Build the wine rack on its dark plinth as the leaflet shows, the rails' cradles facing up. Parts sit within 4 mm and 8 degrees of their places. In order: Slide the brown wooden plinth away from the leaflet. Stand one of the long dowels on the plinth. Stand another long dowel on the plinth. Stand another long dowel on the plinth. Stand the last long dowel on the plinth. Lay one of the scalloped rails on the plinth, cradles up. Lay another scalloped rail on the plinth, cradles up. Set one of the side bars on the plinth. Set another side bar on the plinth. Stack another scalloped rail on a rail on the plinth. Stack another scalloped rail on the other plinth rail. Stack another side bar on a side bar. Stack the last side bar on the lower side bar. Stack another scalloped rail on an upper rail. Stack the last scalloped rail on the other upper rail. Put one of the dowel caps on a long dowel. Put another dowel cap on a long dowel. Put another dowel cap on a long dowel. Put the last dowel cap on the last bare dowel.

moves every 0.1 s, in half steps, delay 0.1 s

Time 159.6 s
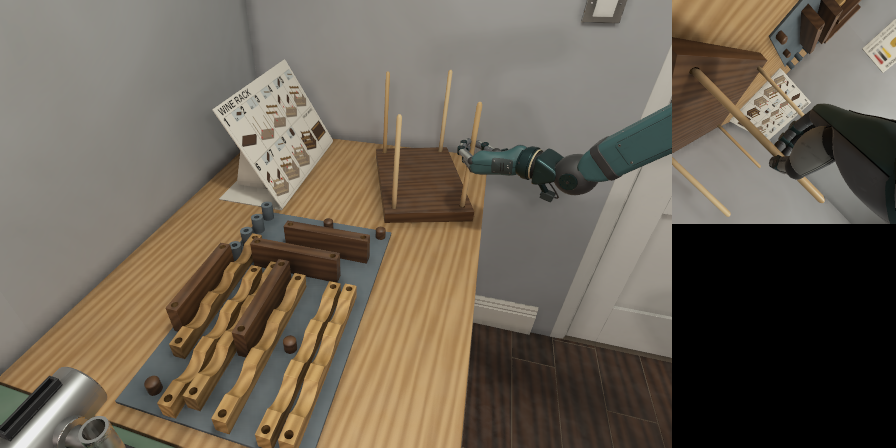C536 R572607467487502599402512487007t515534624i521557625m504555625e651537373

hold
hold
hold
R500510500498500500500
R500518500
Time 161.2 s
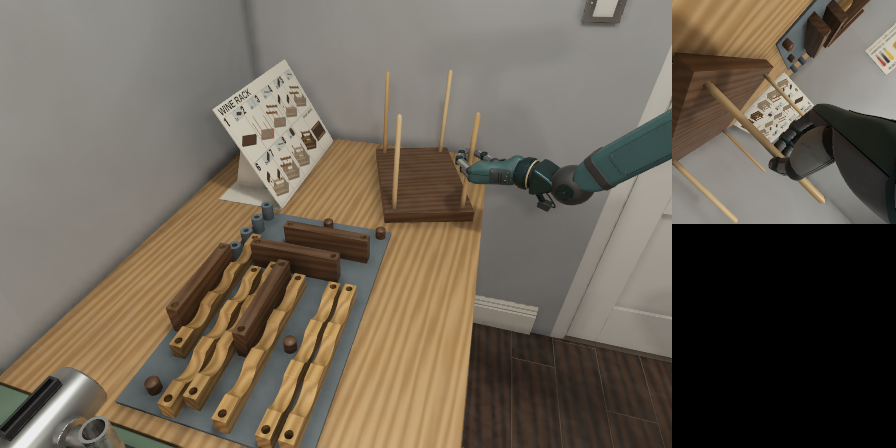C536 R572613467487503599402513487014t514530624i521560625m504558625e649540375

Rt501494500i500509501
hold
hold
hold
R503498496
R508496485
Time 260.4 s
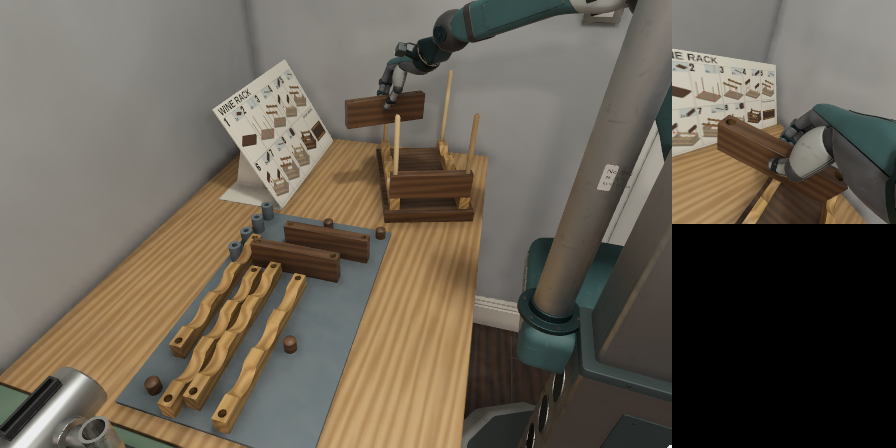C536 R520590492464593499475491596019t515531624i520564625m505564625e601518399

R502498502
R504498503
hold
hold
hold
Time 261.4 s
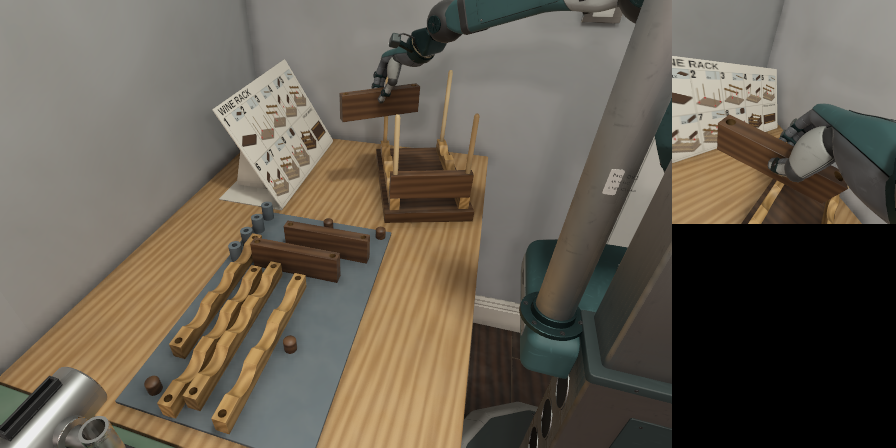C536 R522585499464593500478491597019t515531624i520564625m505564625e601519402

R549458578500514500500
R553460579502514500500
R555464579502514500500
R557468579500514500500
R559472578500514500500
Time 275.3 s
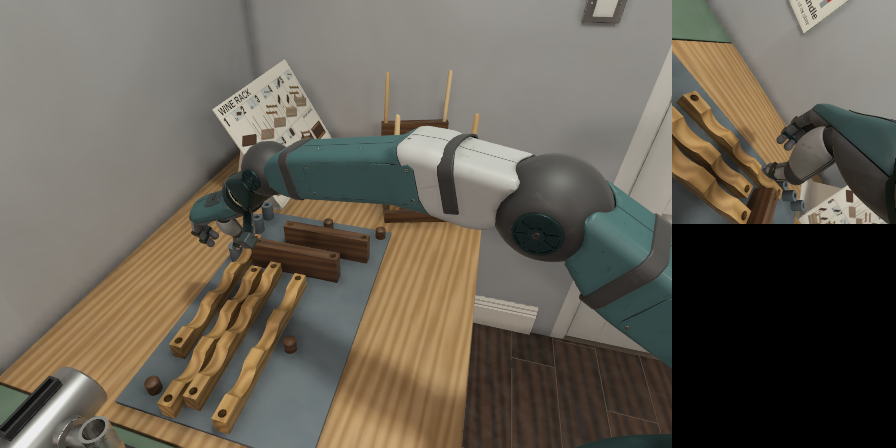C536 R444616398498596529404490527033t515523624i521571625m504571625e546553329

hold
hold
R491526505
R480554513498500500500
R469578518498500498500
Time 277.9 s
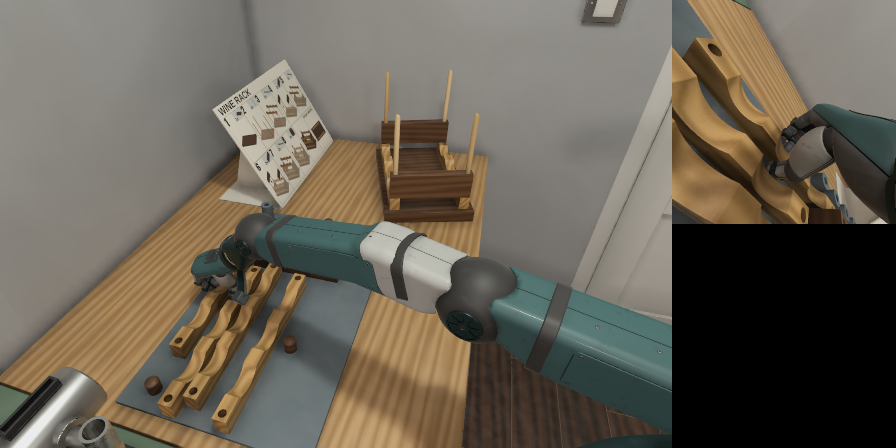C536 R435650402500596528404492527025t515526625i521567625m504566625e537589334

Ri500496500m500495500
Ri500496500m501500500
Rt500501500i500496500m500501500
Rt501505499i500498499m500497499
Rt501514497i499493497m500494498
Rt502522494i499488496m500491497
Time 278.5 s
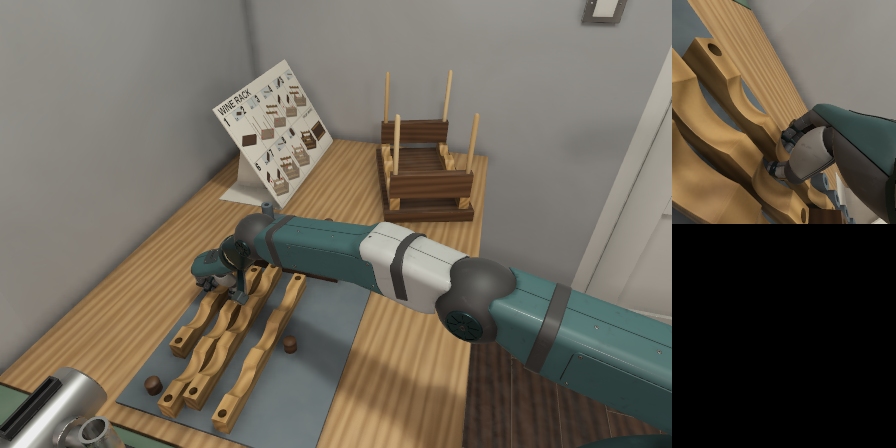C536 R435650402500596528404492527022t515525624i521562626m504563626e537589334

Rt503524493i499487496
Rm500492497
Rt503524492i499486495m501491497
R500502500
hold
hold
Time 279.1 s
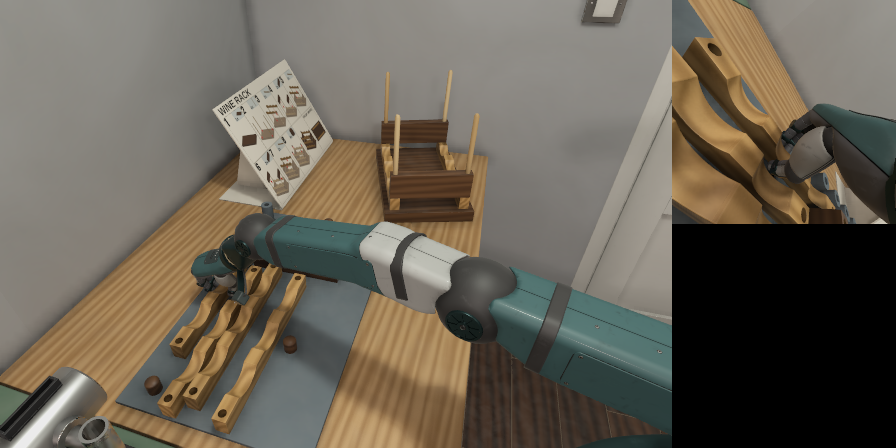C536 R435650402500596528404492527019t515528624i521561625m504561626e537588334

R500474500
R500448500
R501428496t502521493i500488495m500492496
R503424490t502523492i500486495m500491496
R512420477498498500500
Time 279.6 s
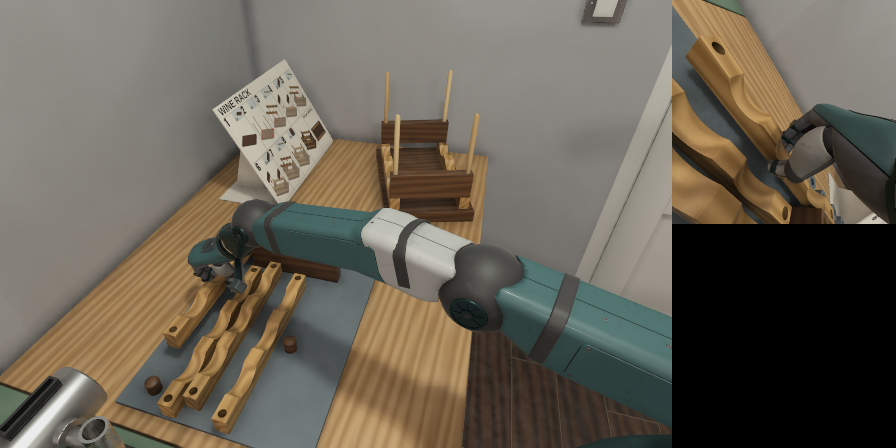C536 R435641402500596528404492527019t515528624i521561625m504561626e537582334

R518414460
R524408449500496500500
R527408445500494498500
R527410443
R525408443498496500500
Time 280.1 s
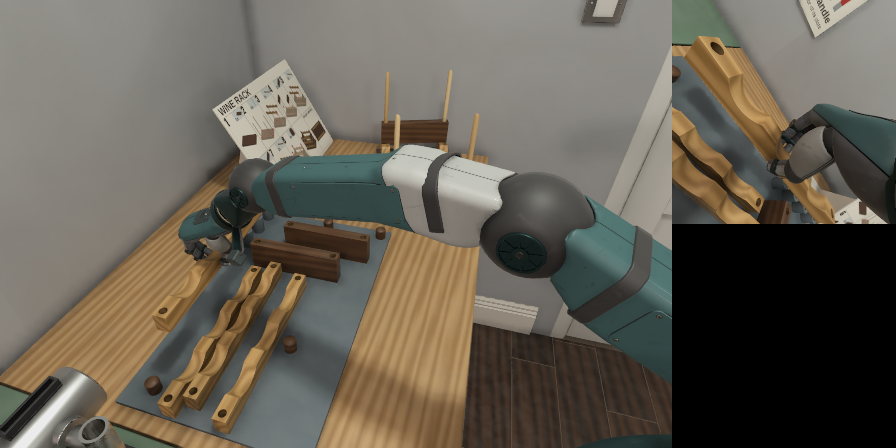C536 R441616390499596528403492524018t516528624i521561625m504561626e545550325

R525408443500494500500
R527408443500494498500
R527410443498494498500
R525410441498494498500
R527410441498494498500
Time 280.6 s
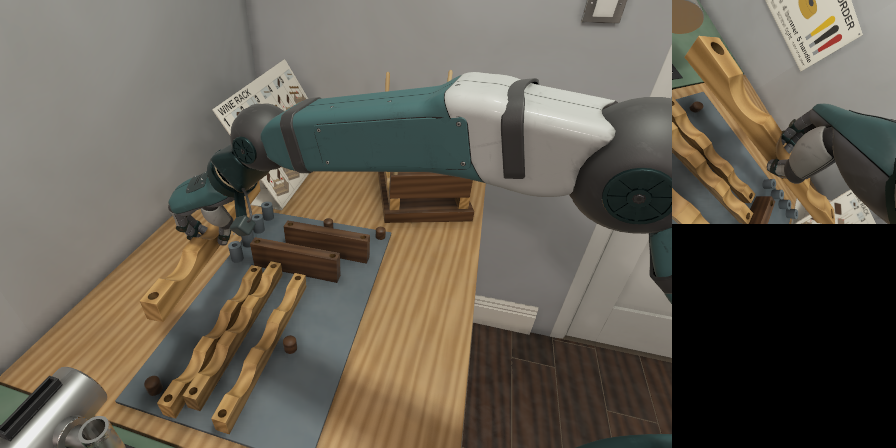C536 R448592375497596528402492519018t516528624i521561625m504561626e556532315

R530414438498494500500
R537422433500494500500
R543432428500492498500
R550448421498492498500
R557462416498492498500
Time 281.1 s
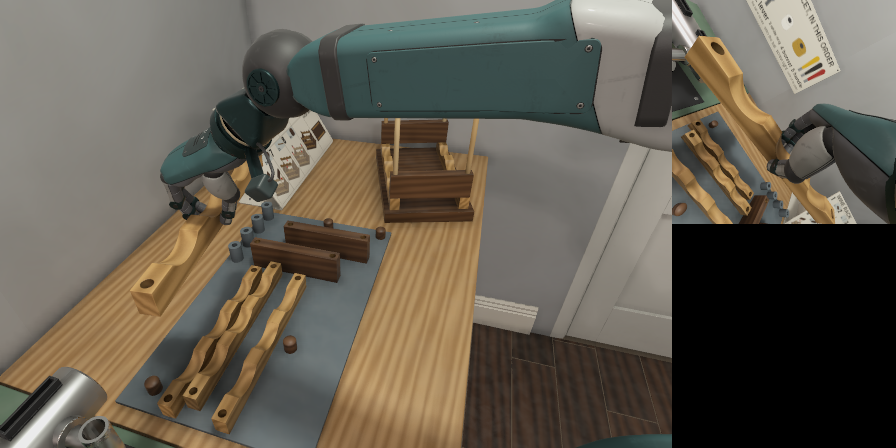C536 R458571357496596528401492512018t516528624i521561625m504561626e571519303

R562478412500490498500t501523492
R566490413500490498500
R566498413498490498500
R565500417498488498500
R556500428500490498500
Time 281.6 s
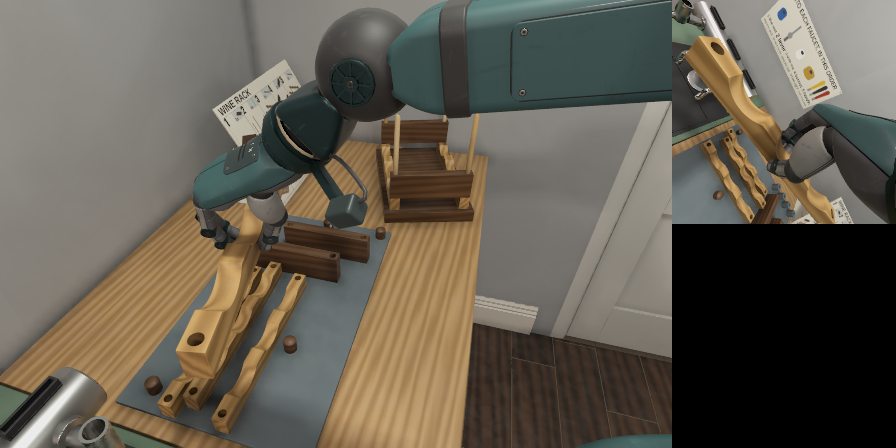C536 R474568336494596527400492504018t516528624i521561625m504561626e589511294

R541500445498492498500
R521502469498496498500
hold
hold
hold
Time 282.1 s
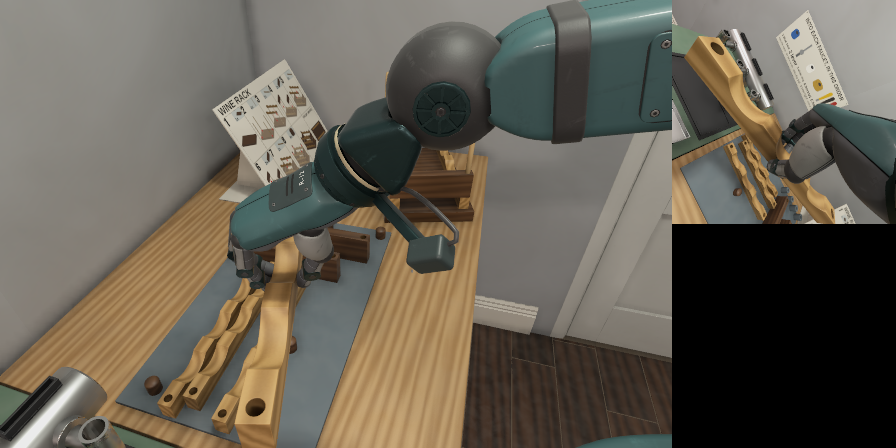C536 R483568324493596526400493498018t516528624i521561625m504561626e600509289

R488498472500494500500
R474500443500486500500
R463502424502480500500
R459500411502478500500
R456500404500476500500
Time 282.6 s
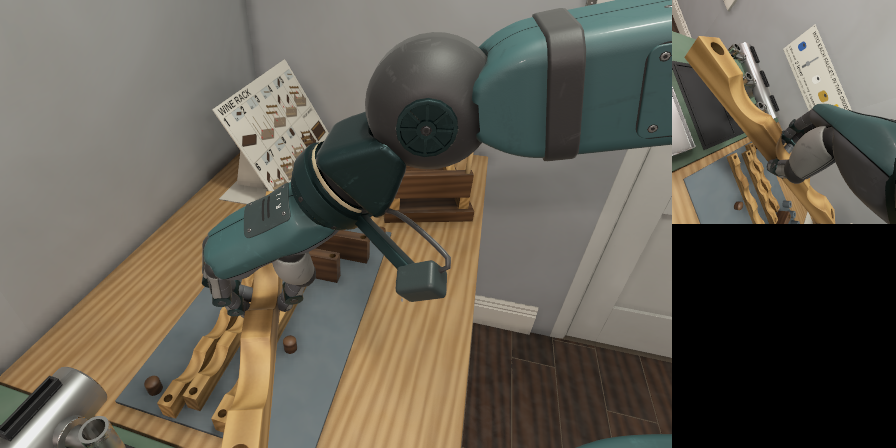C536 R478568314491596526401493489018t516528624i521561625m504561626e597509289

R458502405500478500500
R464500418500482502500
R473498437500486502500t500523493
R485500463
hold
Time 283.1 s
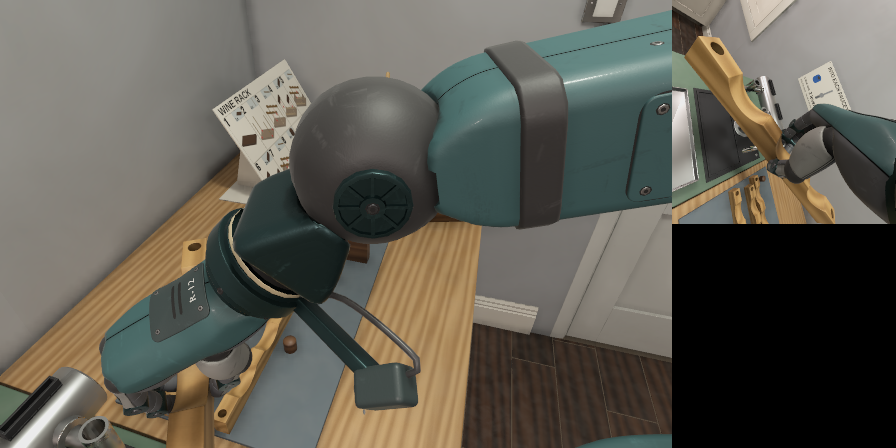C536 R468569293486596525404494472019t515528624i521561625m504561626e590511288

hold
hold
hold
B501500499
B509500491
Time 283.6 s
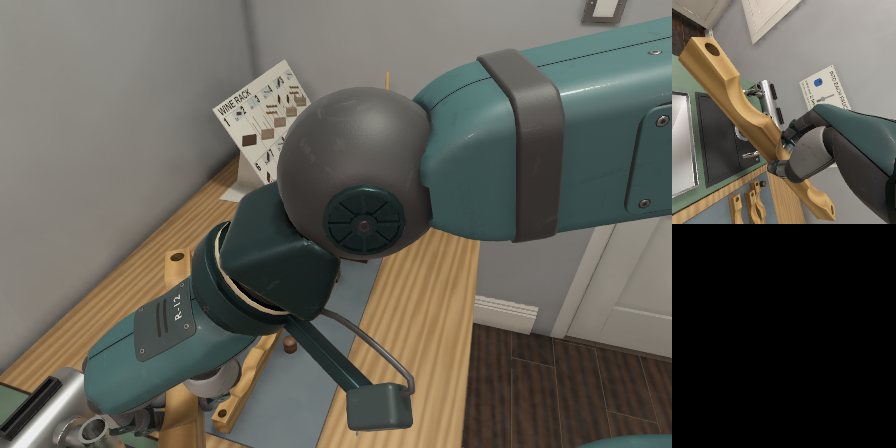C536 R467569291486596525405493471019t514527624i521560625m504561626e589511288

B523500477
B537499462
R503498509 B548498450
B554497444
B555497445
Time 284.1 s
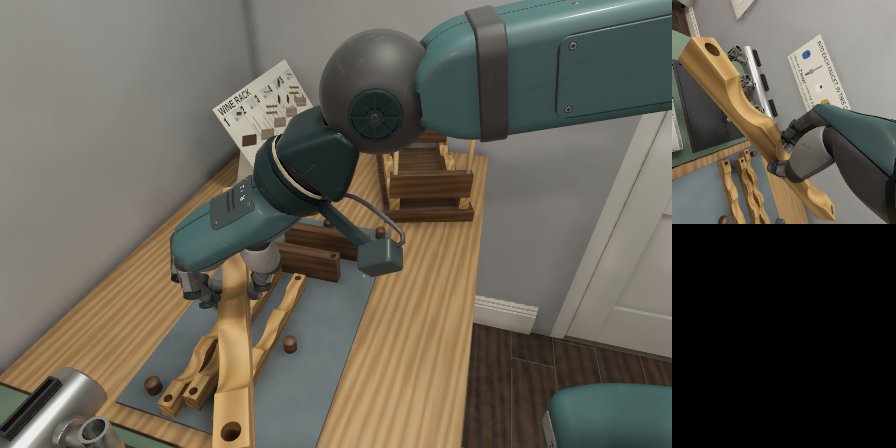C536 R474569332490596527401493485019t514527624i521560625m504561626e595511310

B549498452
B538499464
B522499478
R499498496 B509500492
R497498493t502524492i499487495 B506500500
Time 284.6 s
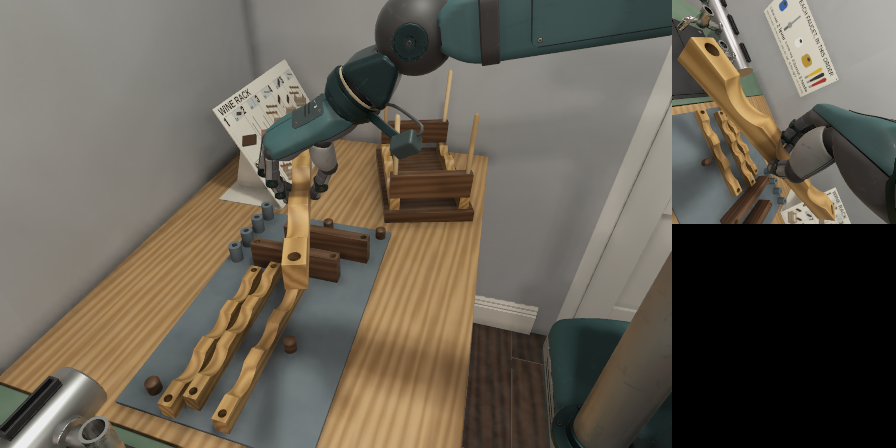C536 R484569365493596527400493497019t514527624i521560625m504561626e601511328

B511500502
B520500501
B528500500
B534500499
B540500499
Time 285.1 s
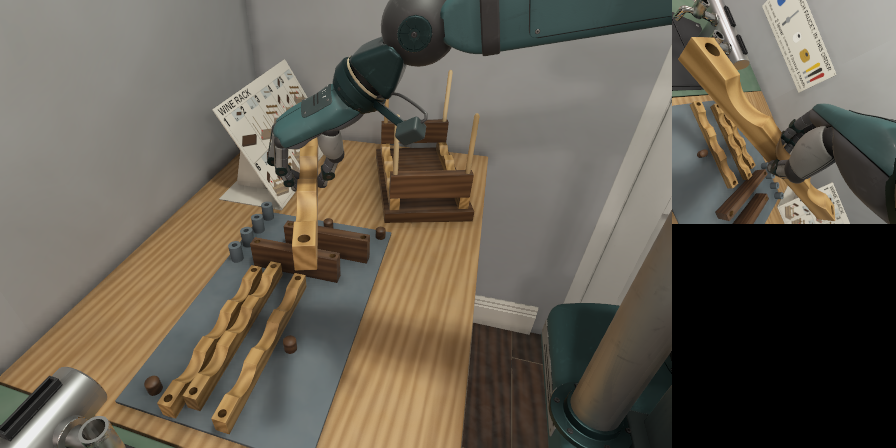C536 R487569373493596528400493496019t514527624i521560625m504561626e603511336

B547500499
B553500500
B557500500
B561500499
B565500499
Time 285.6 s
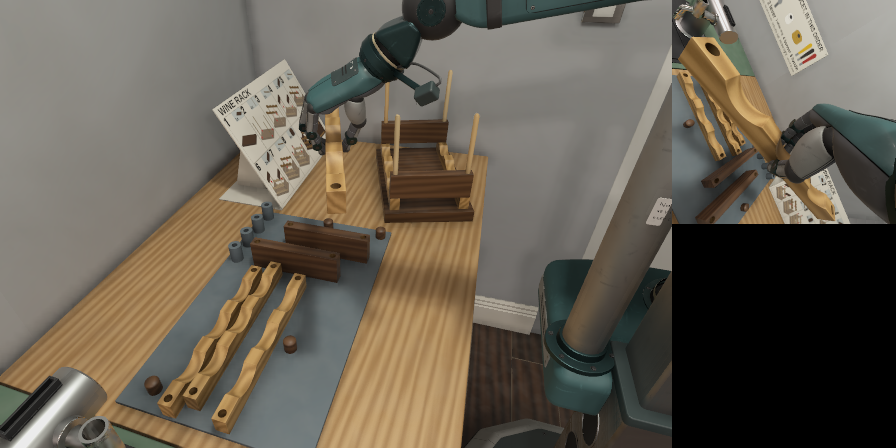C536 R497569403493596528400493497019t514527624i521560625m504561626e614511368

B568500499
B570500500
B571500500
B572500499
B572499499
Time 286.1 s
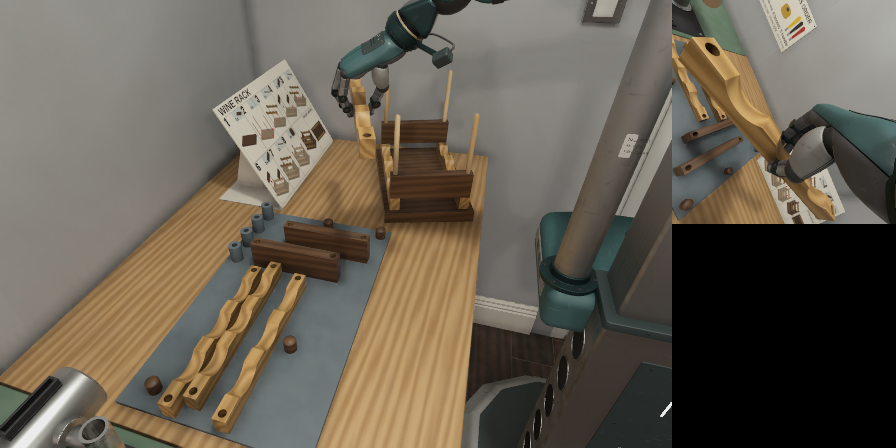C536 R509569440493596528400493497019t514527624i521560625m504561626e626511404

B571499499
B569500501
B566500502
B562500500
B558500499
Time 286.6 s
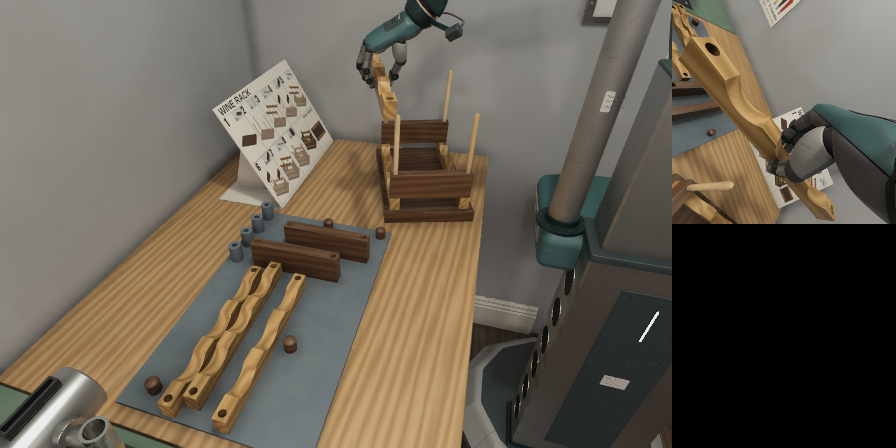C536 R520569475493596528400493497019t514527624i521560625m504561626e637511439

Rt503524492 B554500500
B549500500
B543500500
B536500499
B529500500
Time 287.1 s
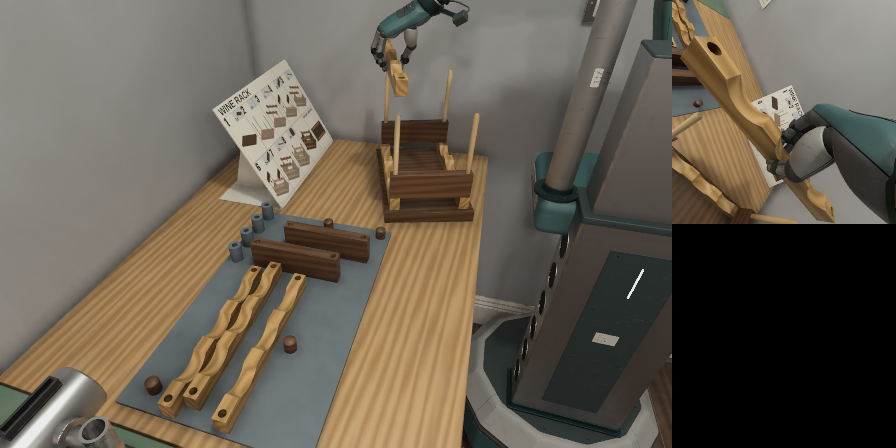C536 R529569499493596528400493497019t515527624i521561625m504561626e645511463

B522500500
B515500500
B508500500
hold
hold
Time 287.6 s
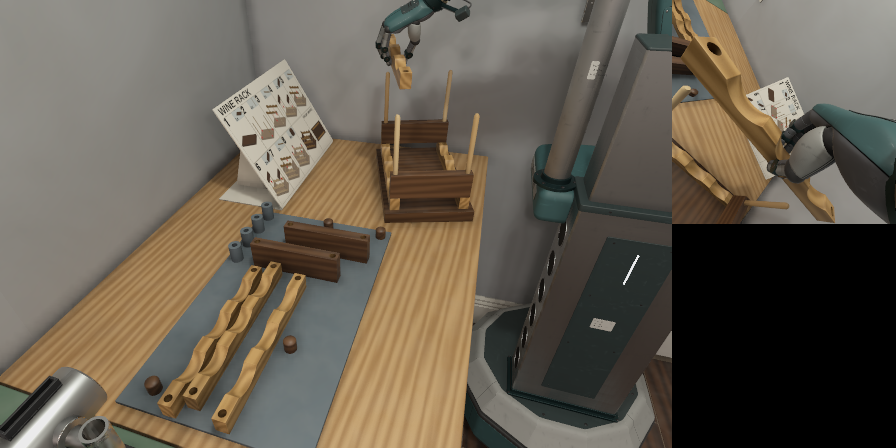C536 R531569506493596528400493497019t515527624i521561625m504561626e648511470

hold
hold
R498514500498502500500
R496530499
R494536499498502500500
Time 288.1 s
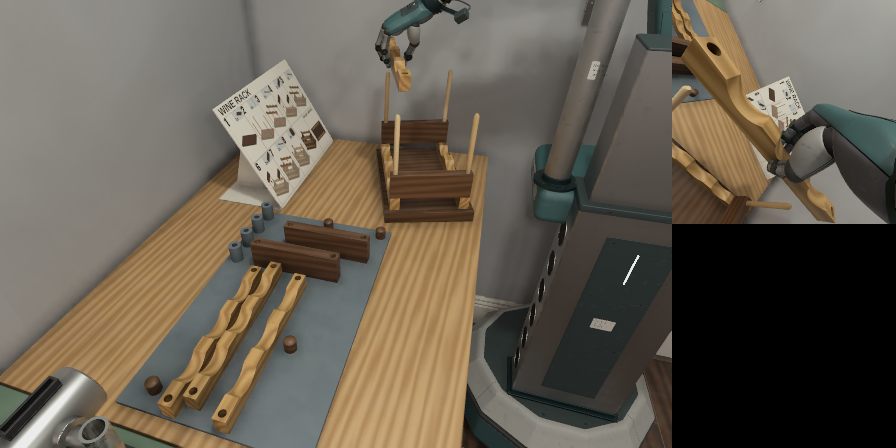C536 R530571506493596527400493498019t515527624i521561625m504561626e647511470

R496530499498502500500
R498516500
hold
hold
hold
R500510500
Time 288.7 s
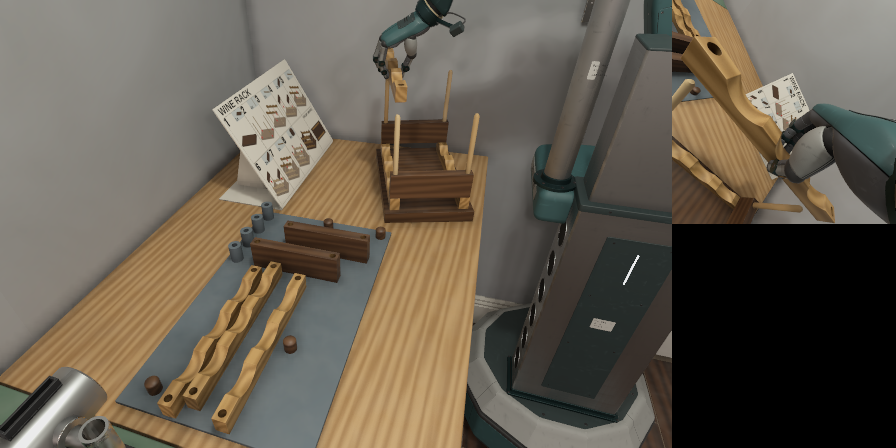C536 R529576506494596526400494499019t515527624i521561625m504561626e645511470

R500520500498502500500
R500522500
R498520500
R500512500
hold
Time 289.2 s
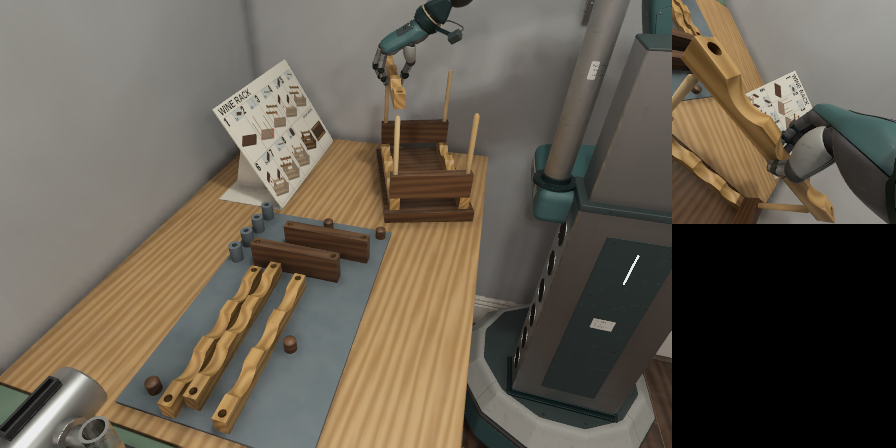C536 R529581506494597525400494500019t515527624i521561625m504561626e644512471

hold
R500504500500500502500
R500510500500502502500
R500514500
R500516500
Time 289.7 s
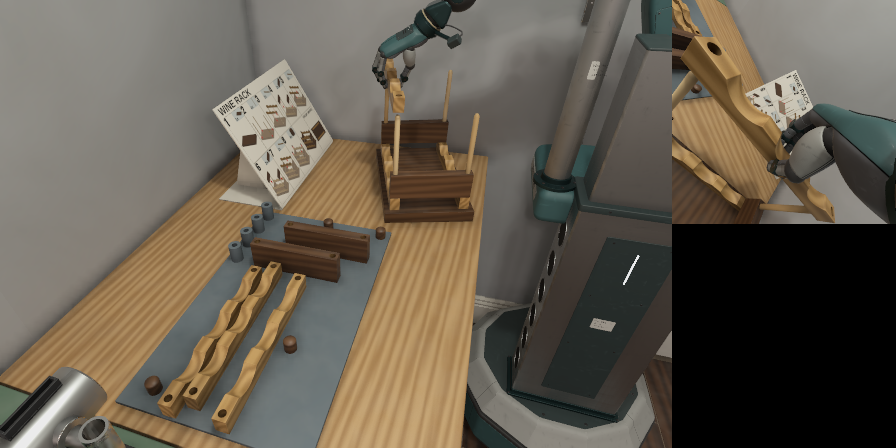C536 R529583506493597525400493501019t515527624i521561625m504561626e643512471

R500516500
R502514500
R502508500
hold
R500500500
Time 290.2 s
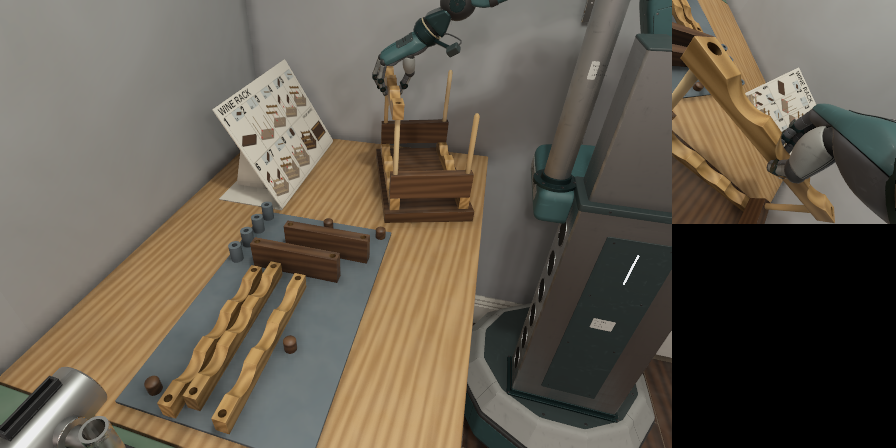C536 R529587506493597525400493501019t515527624i521561625m504561626e643512471

hold
R500502498
R502516498
R504530501502498500500
R504538503
R502542500502498498500
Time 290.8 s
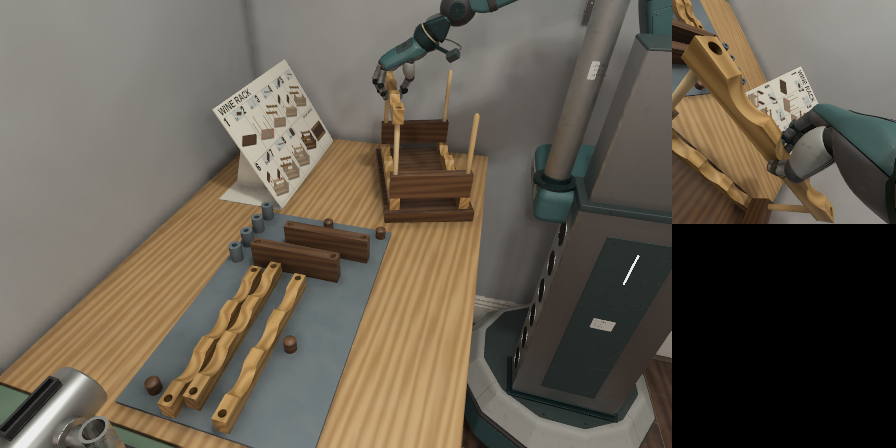C536 R529590506493596525400493500019t515527624i521561625m504561626e642512471

R502550500
R502560500
R502570500
R500572498
R500568498
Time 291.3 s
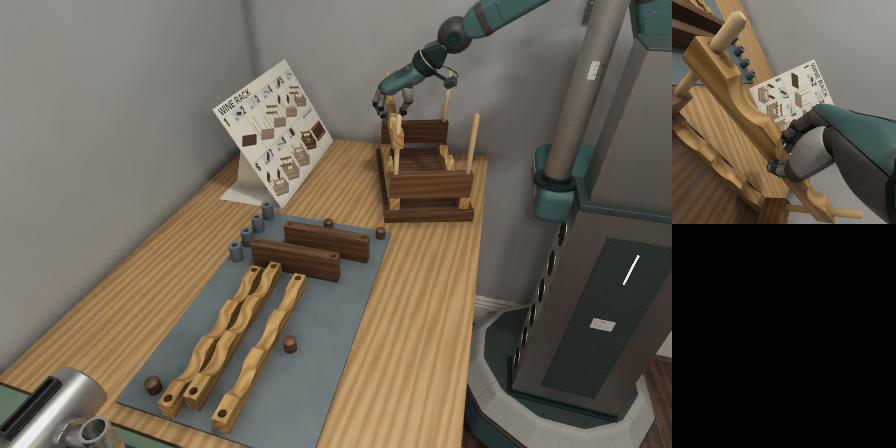C536 R530608506494596526400494499019t515527624i521561625m504561626e635515474

R500558500
R502544500
R502528500i499488496
R502514498
R500504498
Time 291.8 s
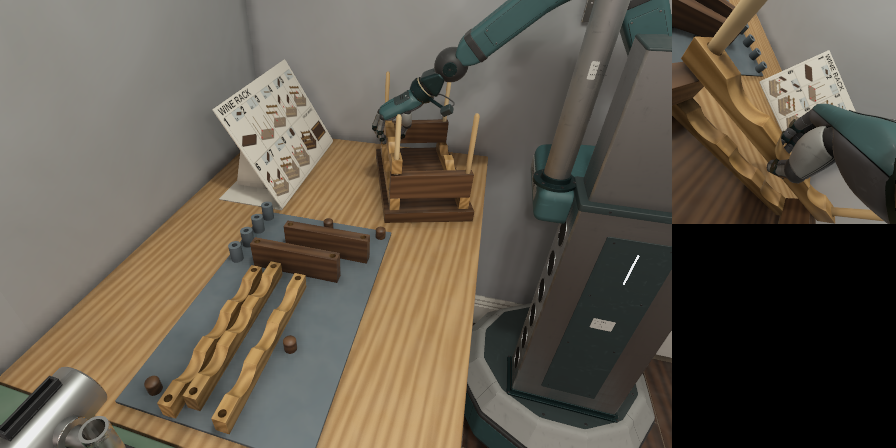C536 R530620506493596526400494499019t515528624i521561625m504561626e629517475

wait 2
R500500500t501518495i499490497m500493497
Rt500506499i500497499m500498499
Rt500499500i500501500m500501500
Rt500497500i500503500m500503500
Rt500495500i500505500m500505500
Rt500492500i500511500m500511500
Rt500496500i500508500m500509500
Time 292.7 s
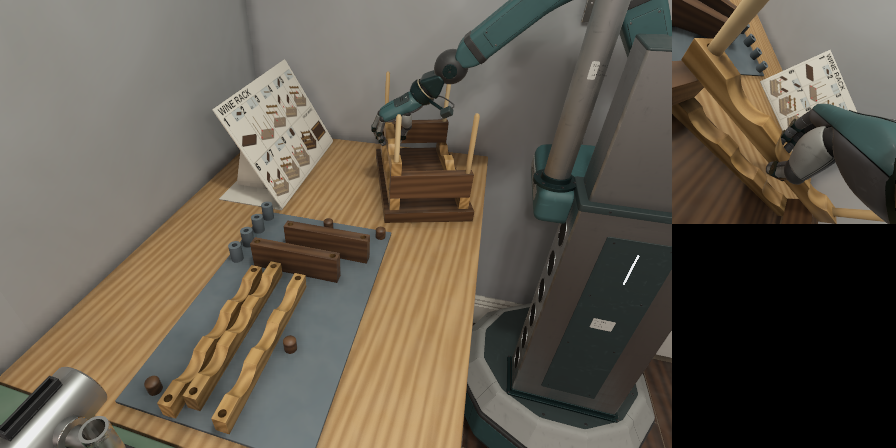C536 R530620506493596526400494499028t515523625i521566625m504566626e629517475

Rt500499500m500505500
hold
Rt500501500
R500496500
R500478500t500501500
R500456500
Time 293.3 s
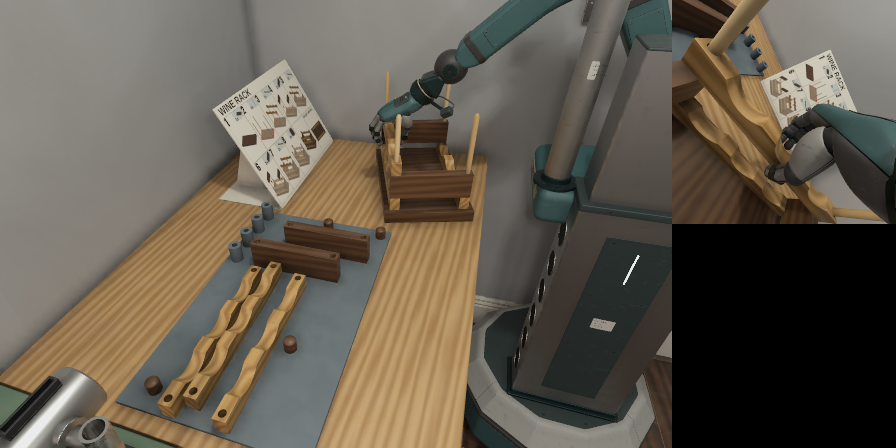C536 R530620506494596526400494499037t515521625i521572625m504573626e630517475

R502432500
R500412500
R500402500
R500396500
R500394500
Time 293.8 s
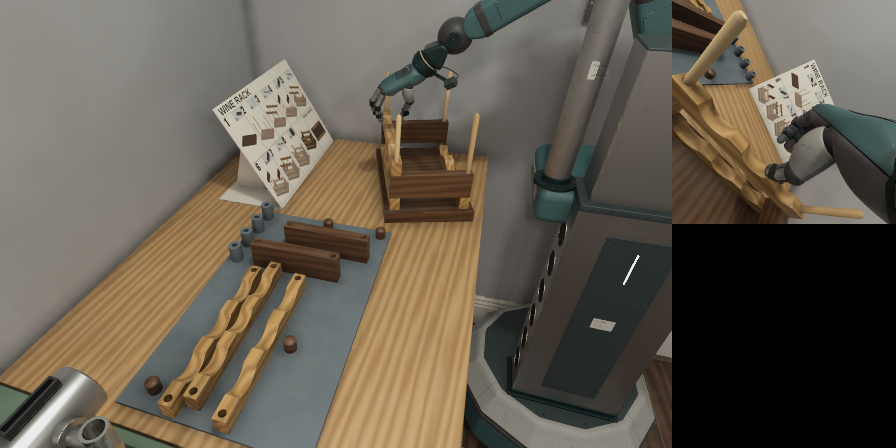C536 R530601506493596526400493499036t515521625i521572625m504573626e638513472

R500396500
R500412500
R500434500
R500466500
hold
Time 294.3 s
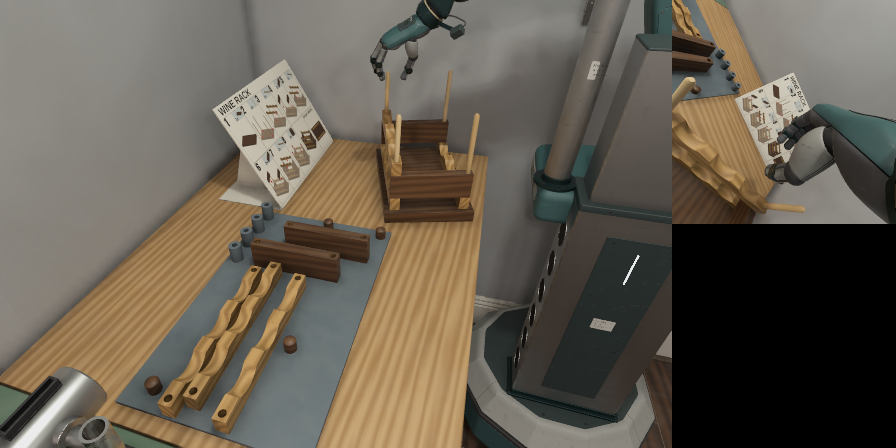C536 R530575506493596526400493499036t515521625i521572625m504573626e646511470

R500498500
hold
hold
B497500500
B493500500
B487500501
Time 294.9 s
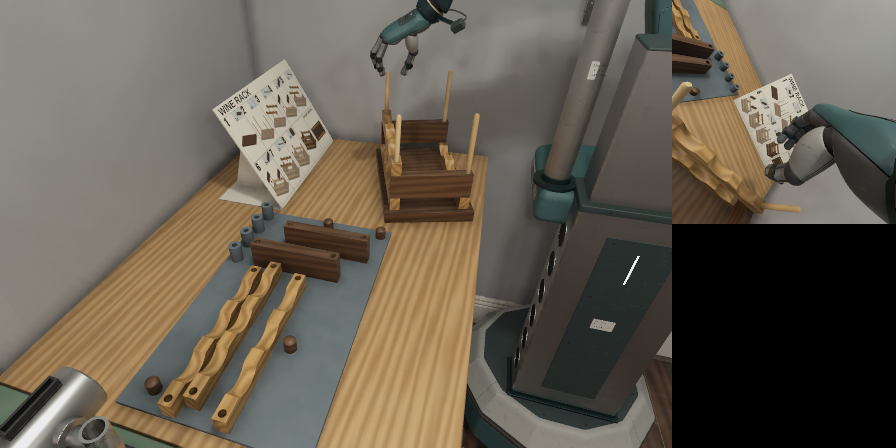C536 R530575505493596526400493499036t515521625i521572625m504573626e645511470

R500500500 B481500501
B476500500
B471500500
B466500500
B461500501
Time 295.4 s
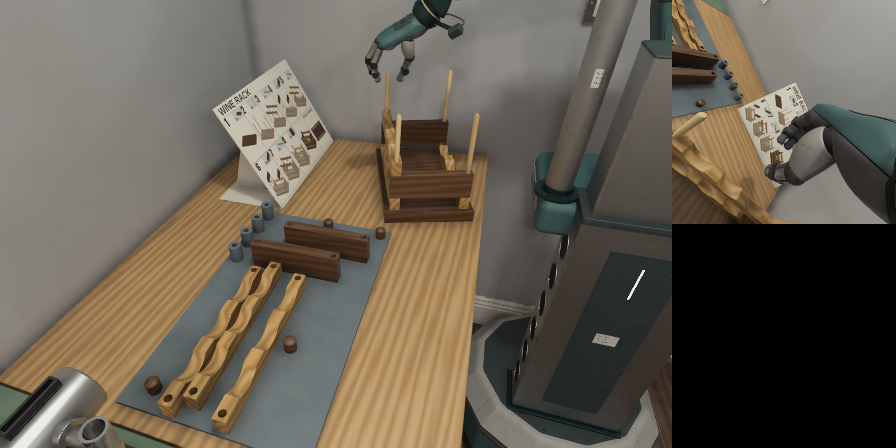C536 R525575491493596526400493499036t515521625i521572625m504573626e641511456

B457500501
B452500501
B448500501
B444500501
B441500501
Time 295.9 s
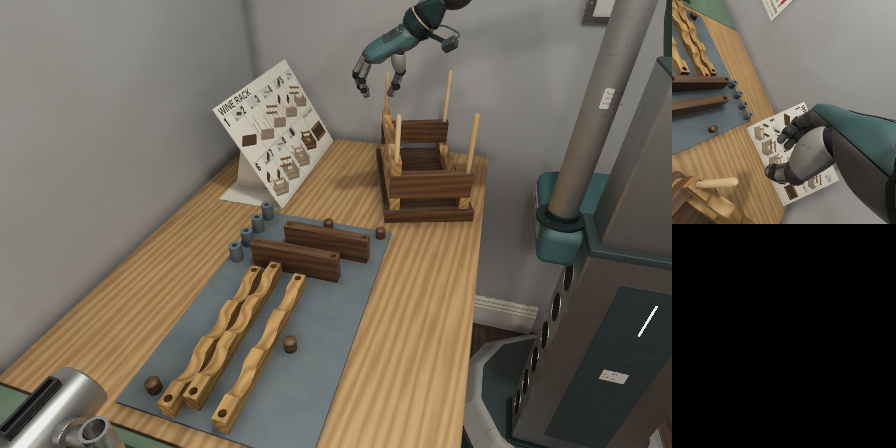C536 R516575465493596526400493499036t515521625i521572625m504573626e632511430

B437500501
B435500501
B432500501
B430500501
B429500501
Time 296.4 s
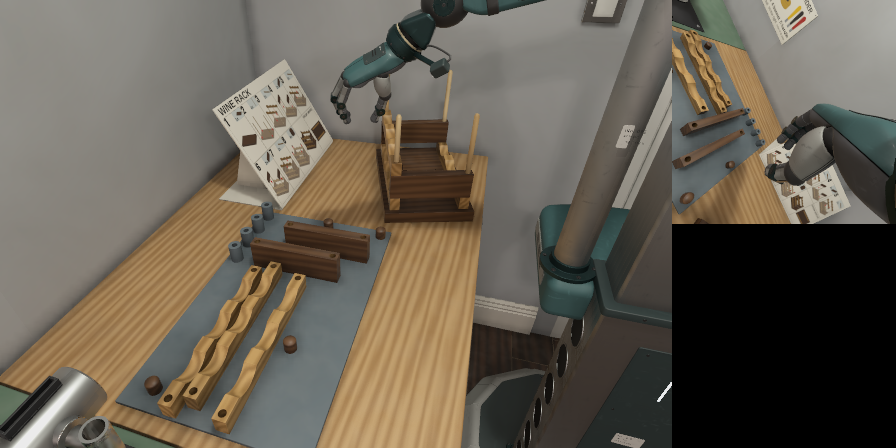C536 R506575435493596526400493498036t515521625i521572625m504573626e623511403

B428500501
B426500501
B426500502
B425500502
B426500501
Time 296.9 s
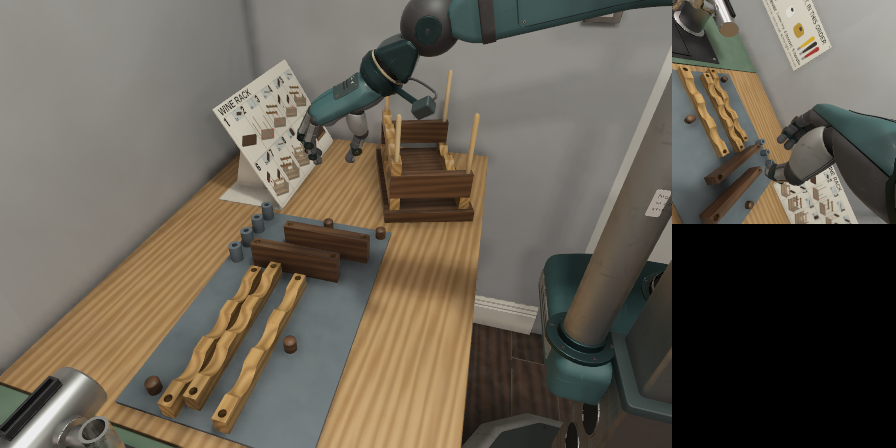C536 R494575396493596526400494498036t515521625i521572625m504573626e611511366

B427500501
B428500501
B429500501
B431500501
B434500502
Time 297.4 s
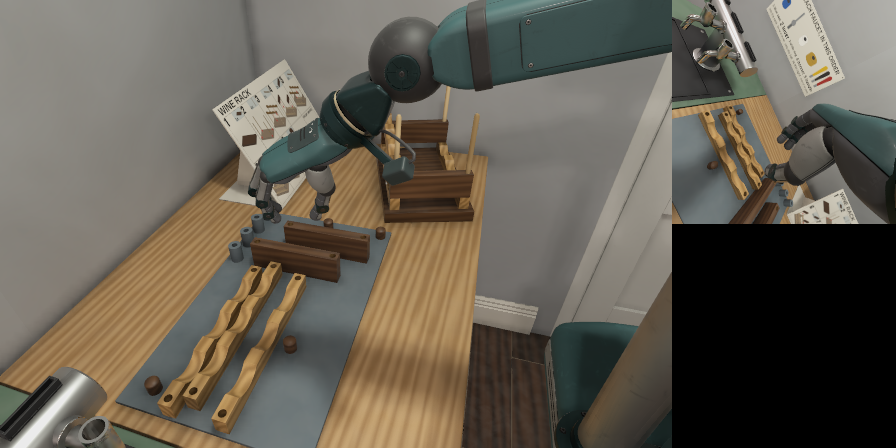C536 R482575358493596526400494497036t515521625i521572625m504573626e599511328

B437500501
B439500501
B443500501
B447500501
B451500501
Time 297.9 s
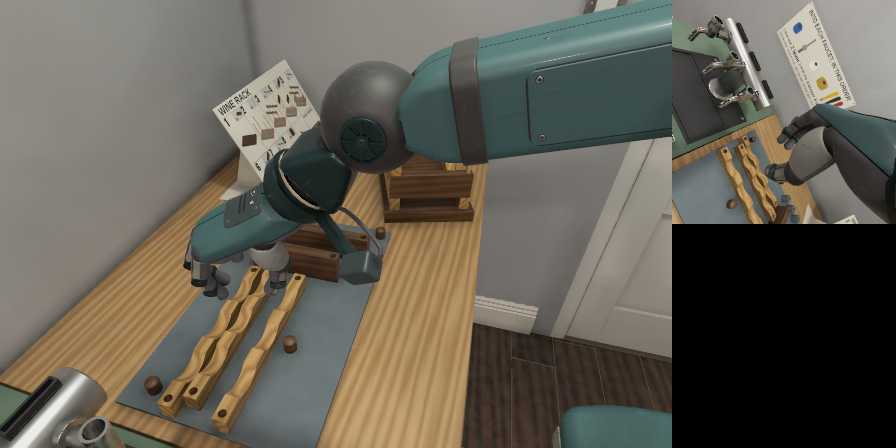C536 R471575325493596526400494497036t515521625i521572625m504573626e589511295

B455500501
B459500501
B464500501
B469500500
B474500500
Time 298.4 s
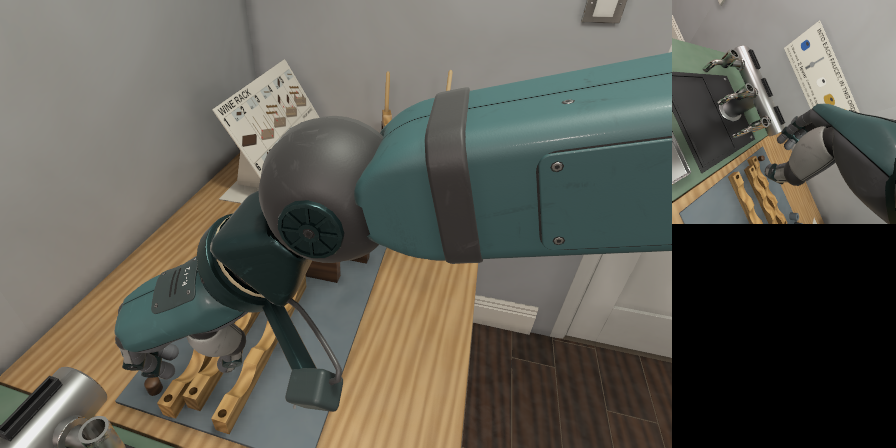C536 R464575302493596526400494497036t515521625i521572625m504573626e581511269

B479500500
B484500500
B490500500
hold
hold
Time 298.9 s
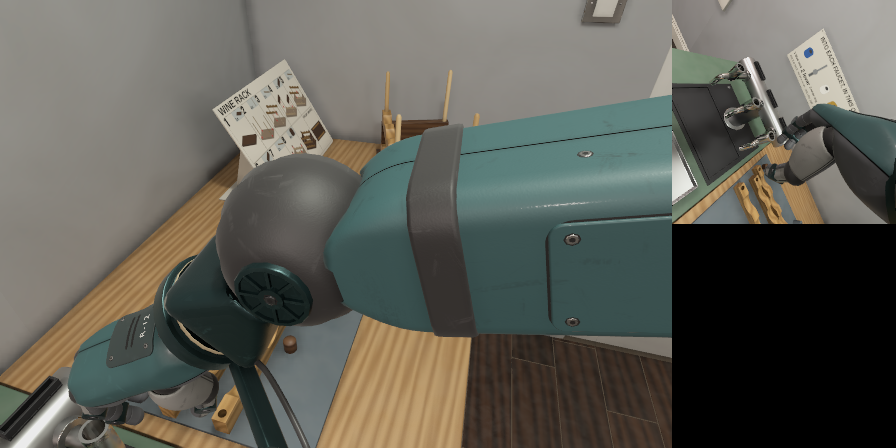C536 R462575295493596526400494497036t515521625i521572625m504573626e579511262

hold
hold
R495494530500504500500t500501500i500499500m500498500
R492490564500510498500
R489490587500512498500t500501500
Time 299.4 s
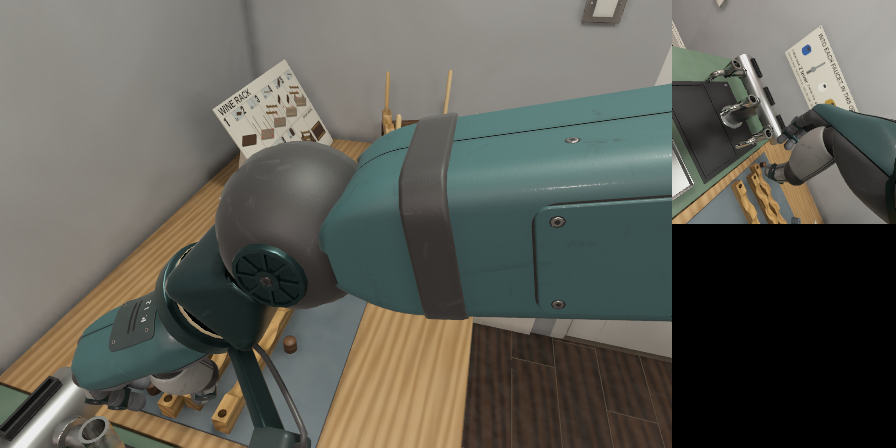C536 R461574299494596526400494499035t515522625i521572625m504572626e578511263

R489492599502514498500i500499500
R490502606502514498500
R492518606502514498500
R495540598502512498500
R500556591502512498500
